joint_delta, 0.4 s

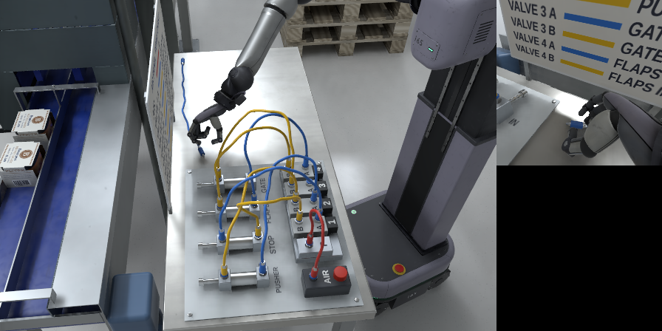R joints 88 34 53 67 34 12 -50, 674 -136 32, 24 54 -80, 92 -39 2, 15, tips 14 19 90, 14 57 91, 6 37 62, -9 34 56. Torso joints 847. Base. Camera 941 719 893, -29 -62 -73, -91 42 -1

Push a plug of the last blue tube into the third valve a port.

R559419307404575317502497t500502501i500501500m500500501r500500501 B500500500
